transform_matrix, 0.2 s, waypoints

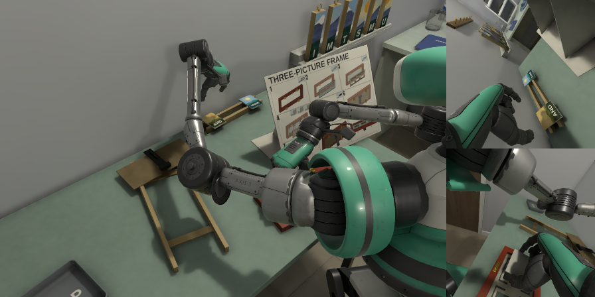R 279 218 62, -31 2 -95, -32 94 13, 32, tips 15 14 124, 15 78 125, 6 45 62, -10 43 56, -22 41 51. L 667 356 131, 26 18 -95, -56 83 0, 43, tips 15 -7 125, 15 -86 126, 7 -44 74, -10 -40 66, -22 -39 60. Base. Camera -318 491 743, 75 -13 -64, -17 -99 0
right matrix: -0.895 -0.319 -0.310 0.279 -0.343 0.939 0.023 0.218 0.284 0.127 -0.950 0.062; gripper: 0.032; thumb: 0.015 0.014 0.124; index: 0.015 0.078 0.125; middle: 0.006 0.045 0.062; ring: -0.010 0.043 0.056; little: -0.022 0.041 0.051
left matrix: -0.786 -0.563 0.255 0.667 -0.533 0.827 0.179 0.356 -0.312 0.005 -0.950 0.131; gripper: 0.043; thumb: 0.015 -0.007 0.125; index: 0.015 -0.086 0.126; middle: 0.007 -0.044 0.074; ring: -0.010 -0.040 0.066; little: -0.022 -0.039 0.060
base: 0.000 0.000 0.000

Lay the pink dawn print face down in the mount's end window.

right matrix: -0.865 -0.317 -0.390 0.279 -0.341 0.940 -0.009 0.218 0.369 0.125 -0.921 0.046; gripper: 0.017; thumb: 0.016 0.026 0.123; index: 0.016 0.066 0.124; middle: 0.006 0.044 0.063; little: -0.021 0.041 0.051
left matrix: -0.786 -0.563 0.255 0.667 -0.533 0.827 0.179 0.356 -0.311 0.005 -0.950 0.131; little: -0.021 -0.039 0.060
